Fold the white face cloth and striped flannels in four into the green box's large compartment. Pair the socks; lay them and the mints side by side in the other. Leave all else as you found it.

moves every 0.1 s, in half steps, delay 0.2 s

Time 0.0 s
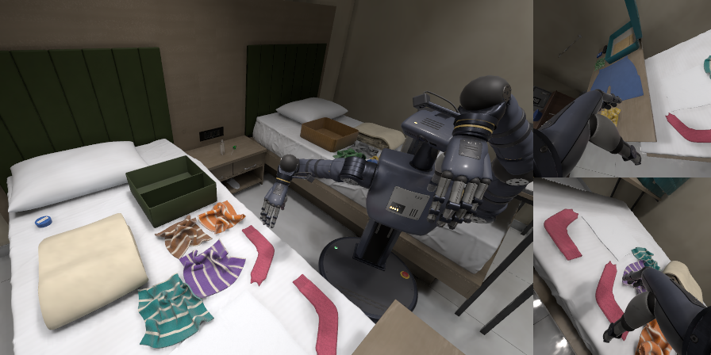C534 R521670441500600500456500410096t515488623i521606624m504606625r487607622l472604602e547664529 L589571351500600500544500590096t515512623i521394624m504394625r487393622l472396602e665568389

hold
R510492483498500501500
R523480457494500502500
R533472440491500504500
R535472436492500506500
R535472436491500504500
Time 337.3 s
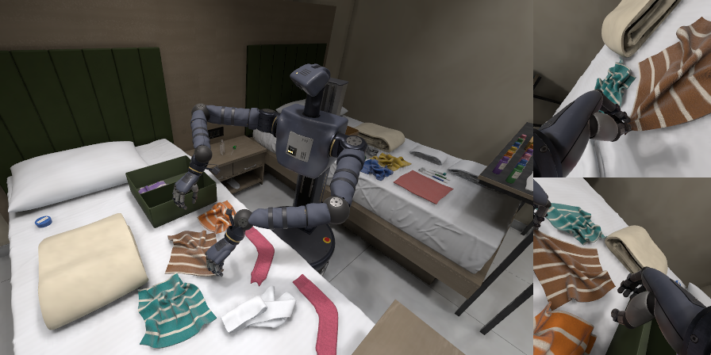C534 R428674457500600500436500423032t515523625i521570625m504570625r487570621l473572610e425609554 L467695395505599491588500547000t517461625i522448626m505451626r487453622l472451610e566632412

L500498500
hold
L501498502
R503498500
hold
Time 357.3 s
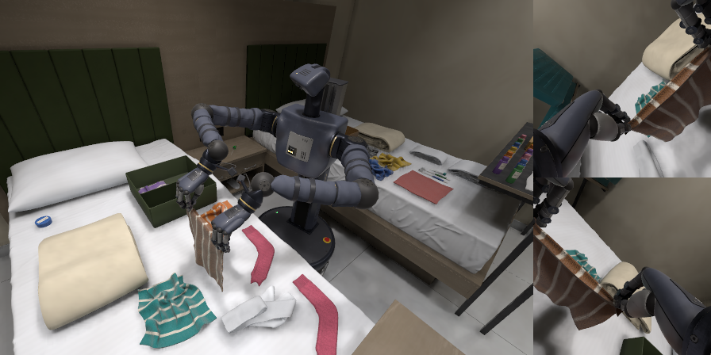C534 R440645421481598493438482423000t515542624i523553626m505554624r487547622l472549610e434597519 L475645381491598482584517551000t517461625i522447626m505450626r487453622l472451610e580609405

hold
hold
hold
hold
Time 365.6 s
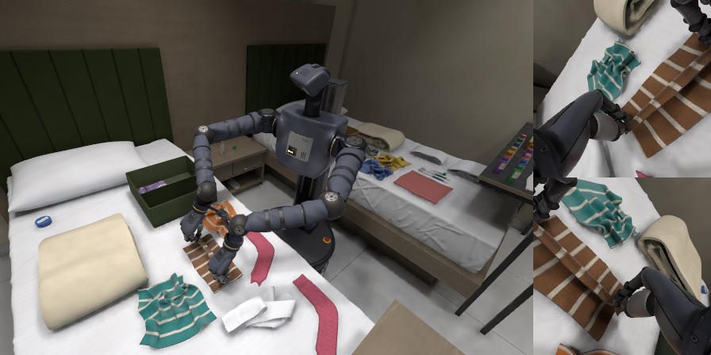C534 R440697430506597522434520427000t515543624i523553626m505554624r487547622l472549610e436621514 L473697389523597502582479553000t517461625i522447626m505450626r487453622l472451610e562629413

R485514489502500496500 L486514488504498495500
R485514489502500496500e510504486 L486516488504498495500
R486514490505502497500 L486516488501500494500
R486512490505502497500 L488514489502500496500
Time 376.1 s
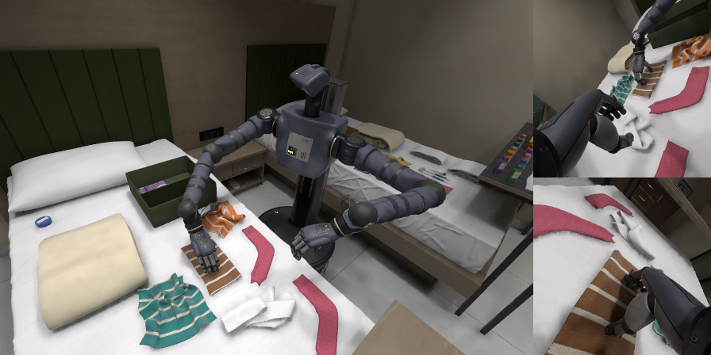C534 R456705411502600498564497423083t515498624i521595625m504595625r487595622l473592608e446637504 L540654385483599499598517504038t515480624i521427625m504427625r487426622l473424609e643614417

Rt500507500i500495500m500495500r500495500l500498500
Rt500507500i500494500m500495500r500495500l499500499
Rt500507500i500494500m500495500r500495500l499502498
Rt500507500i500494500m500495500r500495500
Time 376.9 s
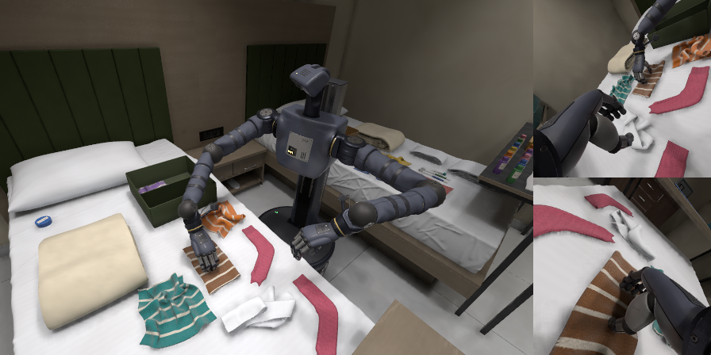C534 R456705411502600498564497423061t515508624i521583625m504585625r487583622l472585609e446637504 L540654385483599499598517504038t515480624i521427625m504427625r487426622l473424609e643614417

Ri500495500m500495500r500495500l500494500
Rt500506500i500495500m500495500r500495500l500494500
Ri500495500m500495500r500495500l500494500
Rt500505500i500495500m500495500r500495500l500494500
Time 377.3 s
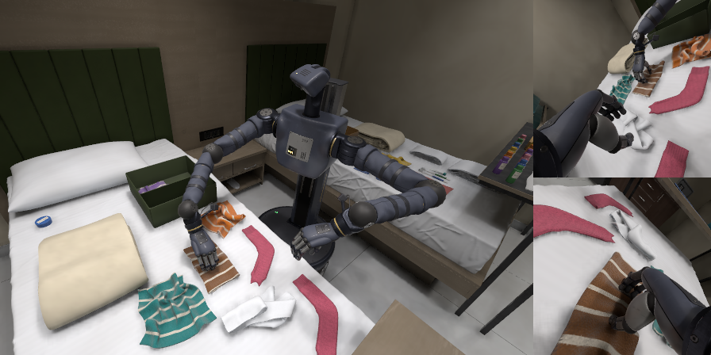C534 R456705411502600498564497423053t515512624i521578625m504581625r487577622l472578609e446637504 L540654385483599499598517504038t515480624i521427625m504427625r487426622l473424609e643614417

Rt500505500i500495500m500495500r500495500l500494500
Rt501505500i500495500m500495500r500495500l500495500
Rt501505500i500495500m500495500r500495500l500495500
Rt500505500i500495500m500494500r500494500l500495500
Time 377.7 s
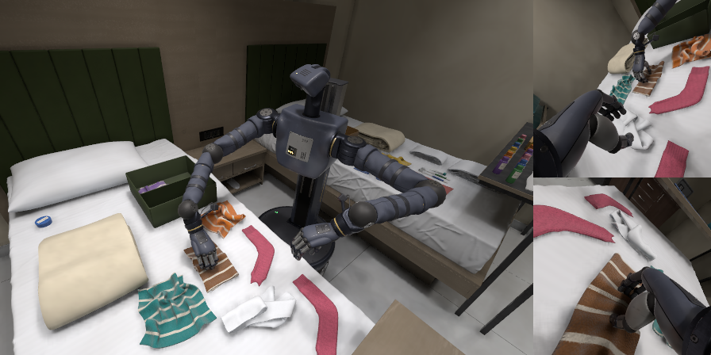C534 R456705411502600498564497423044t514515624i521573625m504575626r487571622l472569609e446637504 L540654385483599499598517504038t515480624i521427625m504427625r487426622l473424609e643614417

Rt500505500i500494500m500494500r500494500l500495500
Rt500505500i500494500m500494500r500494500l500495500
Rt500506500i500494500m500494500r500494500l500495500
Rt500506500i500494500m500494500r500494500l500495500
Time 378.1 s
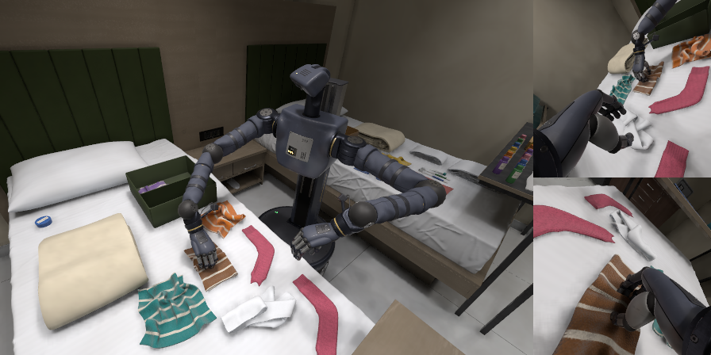C534 R456705411502600498564497423036t515518624i521568626m504570626r487565622l472564609e446637504 L540654385483599499598517504038t515480624i521427625m504427625r487426622l473424609e643614417

Rt500506500i500493500m500494500r500494500l500495500
Rt500507500i500493499m500493499r500494500l500495500
Rt500508500i500492499m500493499r500494499l501495500
Rt500509499i500492499m500493499r500493499l501495500
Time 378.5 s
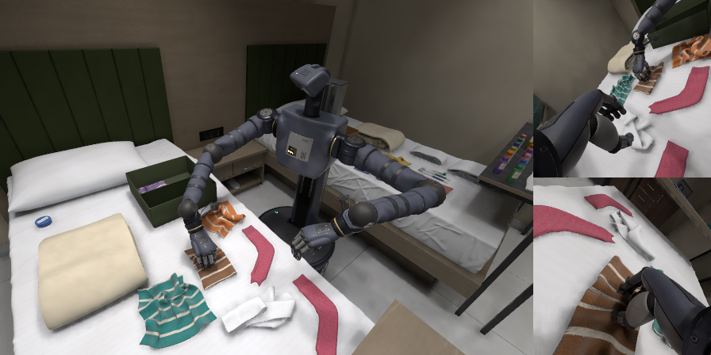C534 R456705411502600498564497423025t515522625i521561626m504563626r487557622l472557609e446637504 L540654385483599499598517504038t515480624i521427625m504427625r487426622l473424609e643614417

Rt500505499m500494499r500494499l500495500
Ri500493499m500494499r500494500l500496500
Rm500494499
Ri499498499m500494500
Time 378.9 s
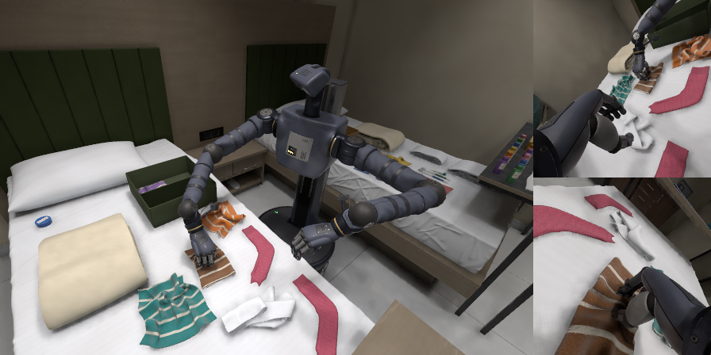C534 R456705411502600498564497423017t515524625i522556626m504557626r487551622l472551609e446637504 L540654385483599499598517504038t515480624i521427625m504427625r487426622l473424609e643614417

Rm500494499
Rm500494499
Rt501513498i500494498m500497498
Rt503529492i499486495m501493496
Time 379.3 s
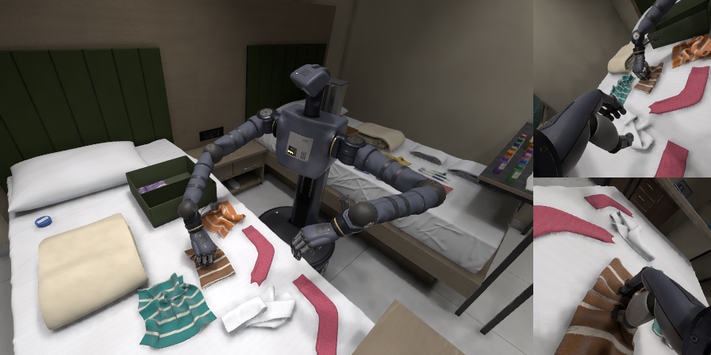C534 R456705411502600498564497424016t515523625i521555626m504553626r487548622l472549609e446637504 L540654385483599499598517504038t515480624i521427625m504427625r487426622l473424609e643614417

Rt505543482i498478490m501489493
Rt505545478i498476488m501487493
Ri498476488m501486493
Rt505542479i497475488
Rt505543479m502486493
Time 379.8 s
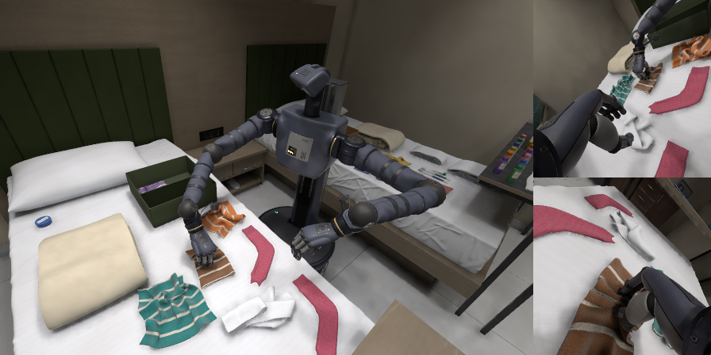C534 R456705411502600498564497424008t515530624i522553626m504552626r487548622l472549609e446637504 L540654385483599499598517504038t515480624i521427625m504427625r487426622l473424609e643614417

Rt506544478i498474487m503486493
Rt506545478i497474487m504485493
hold
hold
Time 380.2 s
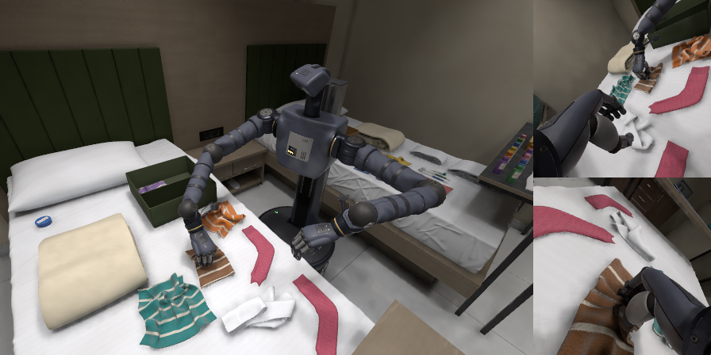C534 R456705411502600498564497424007t515530624i521552626m501551626r487548622l472549609e446637504 L540654385483599499598517504038t515480624i521427625m504427625r487426622l473424609e643614417

Rt505546477i496473487
Rm502485492
hold
R498506501500500500500
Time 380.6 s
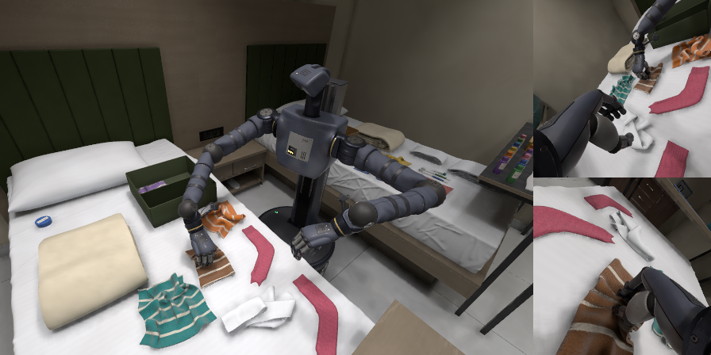C534 R456705411502600498564497423006t516530625i522551626m503550626r487548622l472549609e446637504 L540653385483599499598517504038t515480624i521427625m504427625r487426622l473424609e643614417

hold
Rt506547476
hold
hold
R497506502500500500500
hold
R497506502499500498500
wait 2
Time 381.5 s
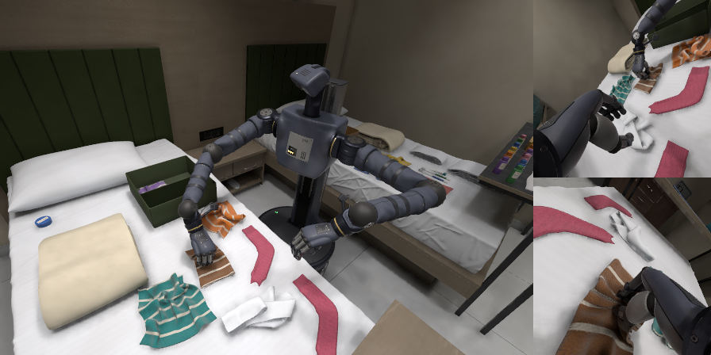C534 R456705411502600497564496424006t516529625i522551626m503550627r487548622l472549609e446637504 L540653385483599499598517504038t515480624i521427625m504427625r487426622l473424609e643614417

hold
R498506501500500500500
hold
R497506502499500498500
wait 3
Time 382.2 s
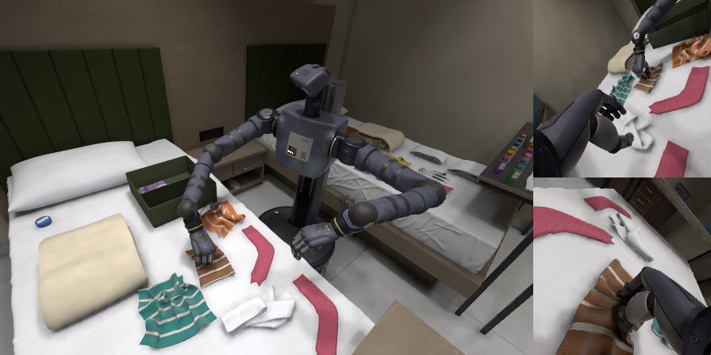C534 R456705411503600496564495424006t516529625i522551626m503550627r487548622l472549609e446638504 L540653385483599499598517504038t515480624i521427625m504427625r487426622l473424609e643614417

R498506501499500498500
hold
hold
R498506501499500498500
hold
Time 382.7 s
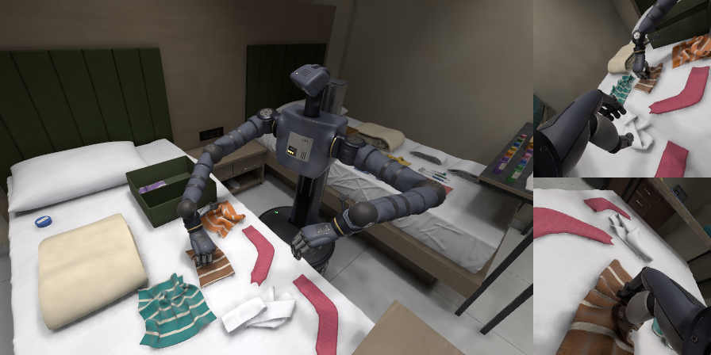C534 R456705411504600495564494424006t516529625i522551626m503550627r487548622l472549609e446638505 L540653385483599499598517504038t515480624i521427625m504427625r487426622l473424609e643614417

hold
hold
Rt504542481i497480490m502491494r500503501l498504501
Rt501514497i499506501m500513501r499518503l495518503
Rt499479501i500536502m500536501r497540502l497538500
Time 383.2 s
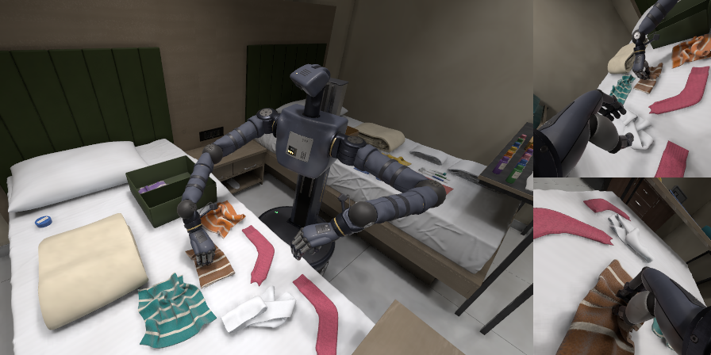C534 R456705411505600495564493424006t516529625i522551626m503550627r487548622l472549609e446639505 L540653385483599499598517504038t515480624i521427625m504427625r487426622l473424609e643614417

Rt499466499i500540500m499545498r500543499l502542496
R500506500t499460497i499537497m500540496r501530497
Rt500465495i498528493m501526494r503514497l503513496
Rt500475494i499510497m501507498r502506498l501505498
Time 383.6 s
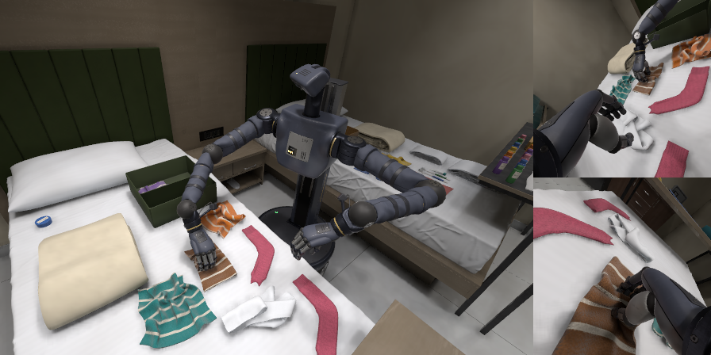C534 R456705411505600495564493424046t515519626i522579629m504580628r485583625l468584611e446639505 L539653385483599499598517504038t515480624i521427625m504427625r487426622l473424609e643614417

Rt502484495i500501500m500497501r501503499
Rt501492497i501495502
Rt501497499
Rt500502501
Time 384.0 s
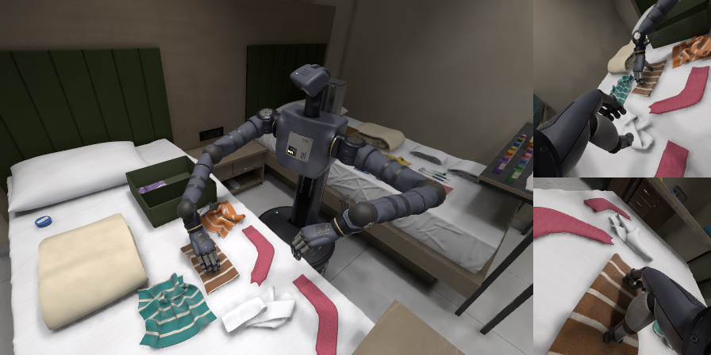C534 R456705411505600495565493424096t515487622i520602623m504603623r488598622l472597606e446639505 L540654385483599499598517504038t515480624i521427625m504427625r487426622l473424609e643614417

Rt500504501
R500500500501500502500t499506502
Rt499508502
Rt499509502
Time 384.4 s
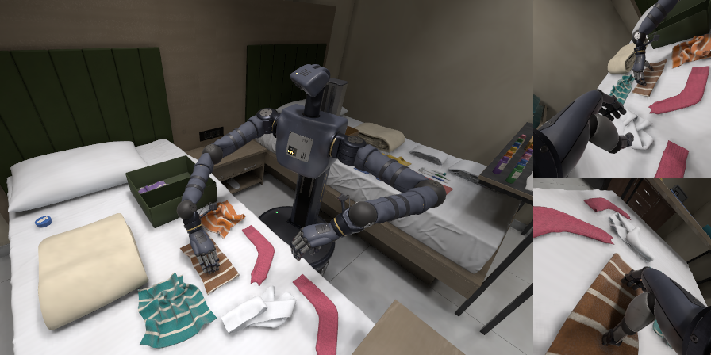C534 R456705411505600495564493424096t516484621i521598625m504599625r488598622l472598605e446639505 L540654385483599499598517504038t515480624i521427625m504427625r487426622l473424609e643614417

R502502499500500500500t500509502
Rt500508501
R502502499500500500500t500507501
Rt500507501
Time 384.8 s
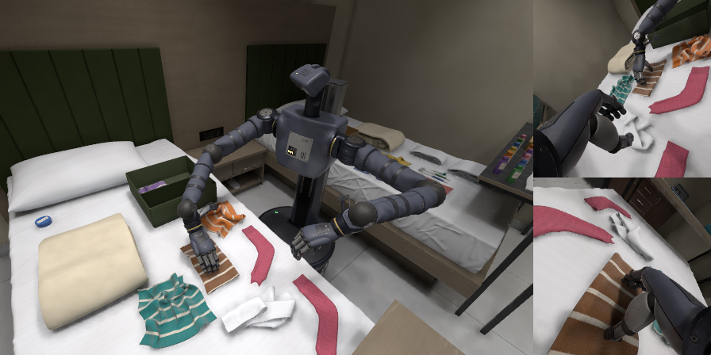C534 R456705411504600496564495424092t515492623i521598625m504599625r488598622l472598605e446638505 L539653385483599499598517504038t515480624i521427625m504427625r487426622l473424609e643614417

R502502499500500500500
Rt499505501
R503502500500500500500
Rt499504501
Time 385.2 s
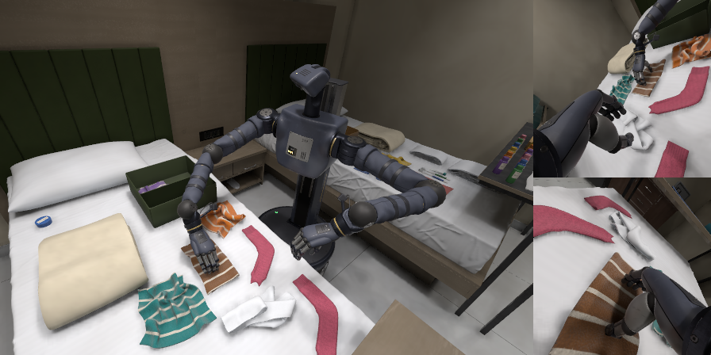C534 R456705411503600496564495424087t515496624i521598625m504599625r488598622l472598605e446638505 L539653385483599499598517504038t515480624i521427625m504427625r487426622l473424609e643614417

R502502499500500500500
Rt500504501
R502502499501500502500
hold
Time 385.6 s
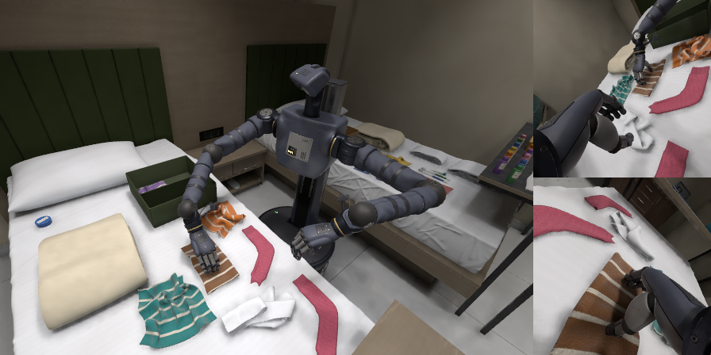C534 R456705411503600497564496424086t514497624i521598625m504598625r488598622l472598605e446638504 L539654385483599499598517504038t515480624i521427625m504427625r487426622l473424609e643614417

Rt501503501
hold
hold
Rt501502500
R500502500502500499500
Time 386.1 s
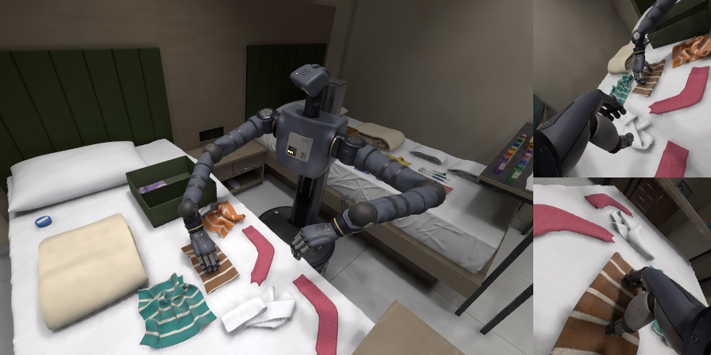C534 R456705411502600498564497423085t515498625i521598625m504598625r488598622l472598605e446638504 L540653385483599499598517504038t515480624i521427625m504427625r487426622l473424609e643614417

Rt501501500
hold
hold
Rt501500501m500499501
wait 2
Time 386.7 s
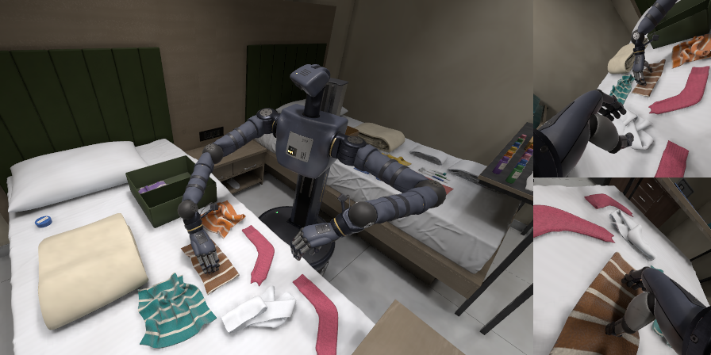C534 R456705411502600498564497424086t515498624i521598625m504598625r488598622l472598605e447638504 L540654385483599499598517504038t515480624i521427625m504427625r487426622l473424609e643614417

hold
Rt501498500i500498501r500497500l501498501
Rt501504501i500495501m500499500r500494500l501495502
Rt501511501i500492501m500497500
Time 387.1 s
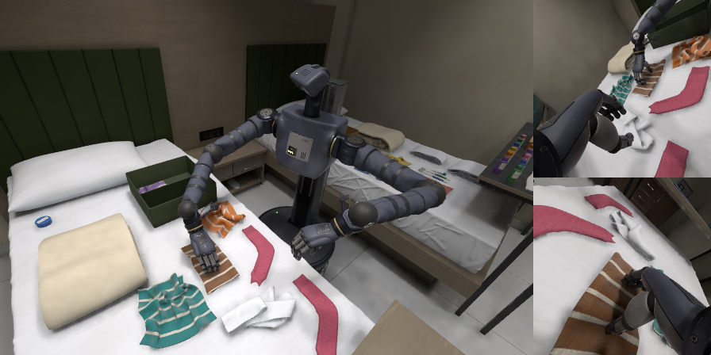C534 R456705411502600498564497424085t515498625i521598625m504598626r488598622l472598606e447638504 L540654385483599499598517504038t515480624i521427625m504427625r487426622l473424609e643614417

Rt501519501i500489501m500495500
Rt501523501i500489501m500494500
Rt501515500i500494500r500498500l500499501
Rt500504499i500499499r500497500l500498501
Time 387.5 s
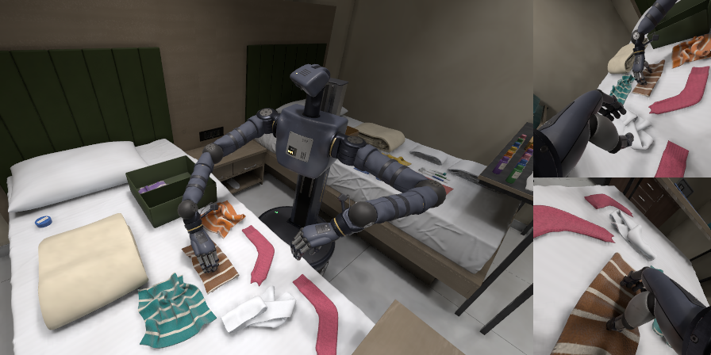C534 R456705411502600498564497423070t515506626i521589627m504594626r488593622l473593607e447637504 L539653385483599499598517504038t515480624i521427625m504427625r487426622l473424609e643614417

Rt500496499i500502499r500497500l500497501
Rt500495499r500496500l500496501
R500504500t500494499i500503500l500498500
Rt500489499i500508500m500505500r500505501l499505498
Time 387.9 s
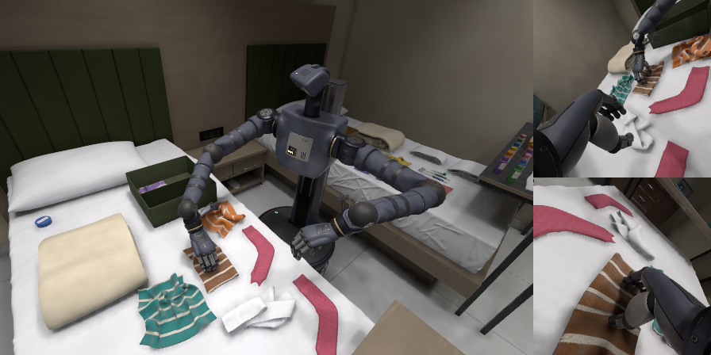C534 R456705411502600498564497423062t515512626i521586626m504591626r488590622l473591609e447637504 L540654385483599499598517504038t515480624i521427625m504427625r487426622l473424609e643614417

Rt500481499i500512500m500512500r500515501l499512495
R498504501t500479498i500517498m500515500r500518500l500514494
Rt500482496i500514497m500512499
Rt501487496i500510497m500508499l500504498
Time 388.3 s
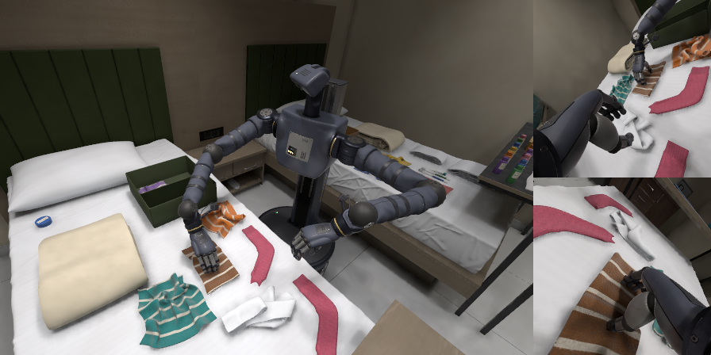C534 R456705411502600498564497423083t515499626i521596626m504599626r488598623l472597606e447638504 L540654385483599499598517504038t515480624i521427625m504427625r487426622l473424609e643614417

Rt501491497i500503499m500505499l500501499
Rt501494498i500499501
hold
Rm501502500
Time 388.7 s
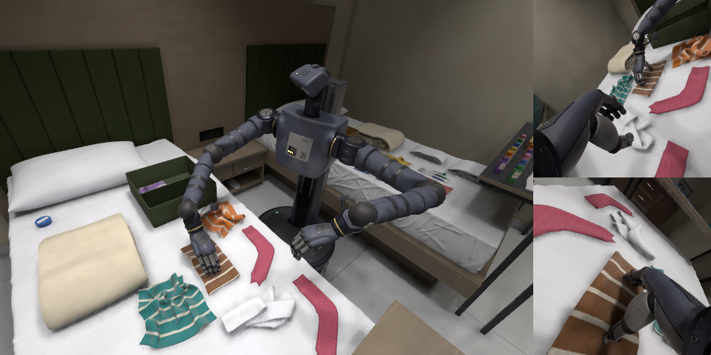C534 R456706411502600498564497423096t515485622i521608623m504608625r488606622l472604603e447638504 L540654385483599499598517504038t515480624i521427625m504427625r487426622l473424609e643614417

Rt499500500m501501500
Rt499501500
Rt500503500m500499500
Rt500504501i500502499
Rt500505501m500498500
Rt500505502m500498500
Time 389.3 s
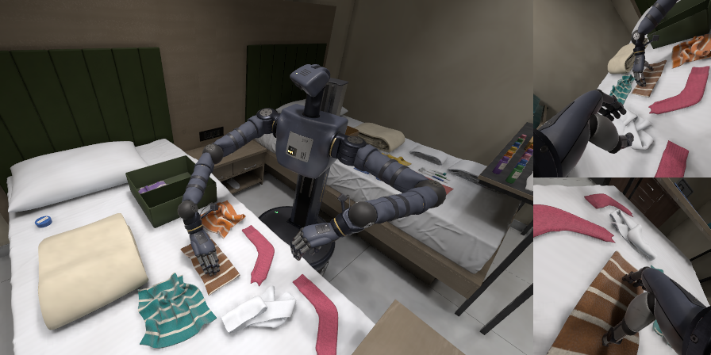C534 R456706411502600498564497423096t515484621i521604625m504609625r488606622l473601604e447638504 L539654385483599499598517504038t515480624i521427625m504427625r487426622l473424609e643614417

Rt500506502i500504499m500498500
Rt500506502m500498501
Rt500506501i500504498
Rt500506501i500501500m500498501
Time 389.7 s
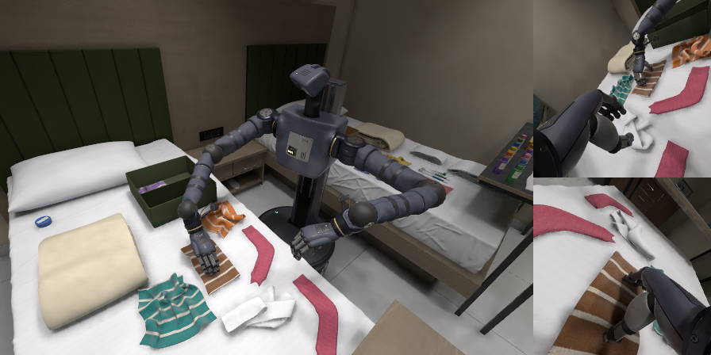C534 R456706411502600498564497423096t515488622i521604625m504608625r488606622l473601604e447638504 L539654385483599499598517504038t515480624i521427625m504427625r487426622l473424609e643614417

Rt500503500i500499500
R500494500t500501500m499498500
R500488500
R500484500
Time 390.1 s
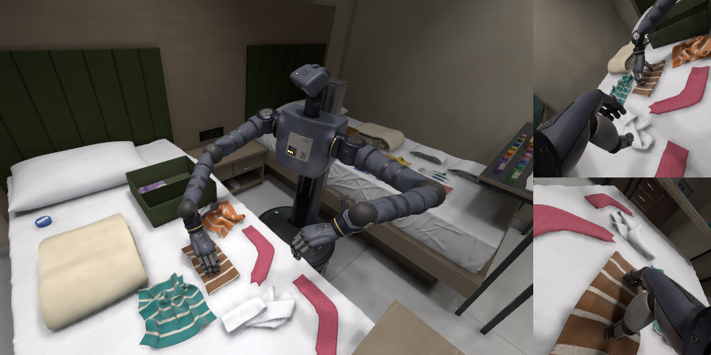C534 R456706411502600498564497423096t515492623i521607623m504607626r488606622l473601604e447638504 L539654385483599499598517504038t515480624i521427625m504427625r487426622l473424609e643614417

R500482500t500497500m500501500e493484505
R500482500t500496500e493484505
R500484500e495490503
R501486502t500498500e495492503
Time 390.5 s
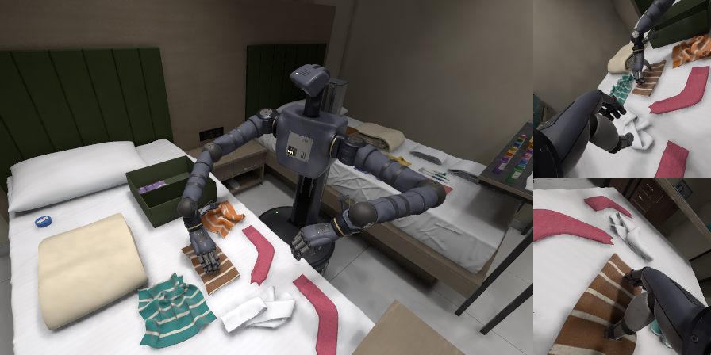C534 R456703411502600498564497423096t515492623i521606624m503606625r488606622l473601604e445636504 L539654385483599499598517504038t515480624i521427625m504427625r487426622l473424609e643614417

R501484502e493490505
R501484502e495492506
R501484502e495490506
R504484502
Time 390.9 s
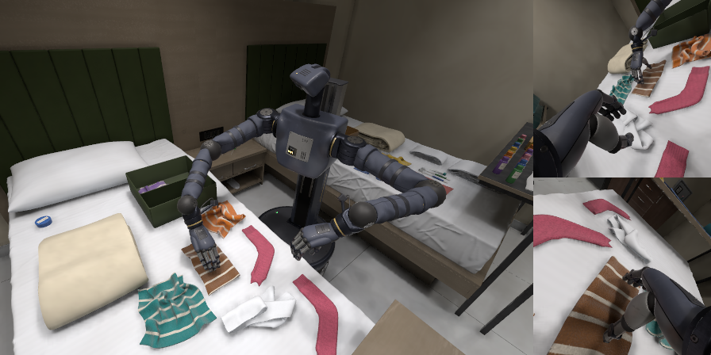C534 R456699411502600498564497423096t515487623i521606624m504606626r488607622l473602604e444633505 L539654385483599499598517504038t515480624i521427625m504427625r487426622l473424609e643614417

R504486502
hold
hold
hold
